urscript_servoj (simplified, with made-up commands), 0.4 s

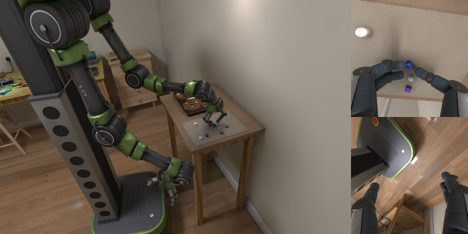R joints 17 0 57 15 -112 24, 257 -248 631, -29 8 -95, 73 -63 -28, 126, tips 0 -75 146, 12 74 147, -12 74 147. L joints -27 18 70 -29 -59 -132, 590 9 801, 0 0 -100, 98 21 0, 18, tips 0 18 130, 12 -17 131, -12 -17 131. Torso joints 675. Base. Camera 329 -868 1505, 5 81 -58, 99 -12 -9
right: servoj([0.2977, 0.0006, 0.9988, 0.2651, -1.9509, 0.4140])
right: rq_move(0)
right: set_thumb([0.000, -0.075, 0.146])
right: set_index([0.012, 0.074, 0.147])
right: set_middle([-0.012, 0.074, 0.147])
left: servoj([-0.4780, 0.3188, 1.2235, -0.5042, -1.0281, -2.2990])
left: rq_move(218)
left: set_thumb([0.000, 0.018, 0.130])
left: set_index([0.012, -0.017, 0.131])
left: set_middle([-0.012, -0.017, 0.131])
set_torso([0.675])
set_base([0.000, 0.000, 0.0000])

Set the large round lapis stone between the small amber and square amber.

left: servoj([-0.4847, 0.3393, 1.1560, -0.5651, -1.0417, -2.1677])
left: set_thumb([0.000, 0.019, 0.130])
left: set_index([0.012, -0.016, 0.130])
set_base([0.000, 0.000, -0.0001])
